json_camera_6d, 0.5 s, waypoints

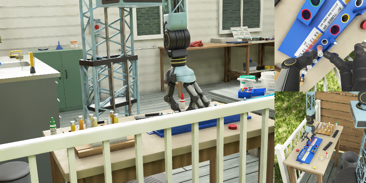R 179 71 1270, 10 98 18, 87 0 -50, 15, tips 0 -20 176, 30 104 173, 0 18 178, -30 100 175. Camera 432, -5 -98 -21
{"arm": {"position": [0.179, 0.071, 1.270], "rotation": [0.489, -0.206, 0.848, 0.866, -0.001, -0.500], "gripper": 0.015, "thumb": [0.000, -0.020, 0.176], "index": [0.030, 0.104, 0.173], "middle": [0.000, 0.018, 0.178], "ring": [-0.030, 0.100, 0.175]}}

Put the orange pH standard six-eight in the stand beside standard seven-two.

{"arm": {"position": [0.139, 0.023, 1.259], "rotation": [0.530, -0.201, 0.824, 0.842, 0.008, -0.540], "gripper": 0.025, "thumb": [0.000, -0.026, 0.176], "index": [0.030, 0.123, 0.158], "middle": [0.000, 0.024, 0.178], "ring": [-0.030, 0.123, 0.159]}}
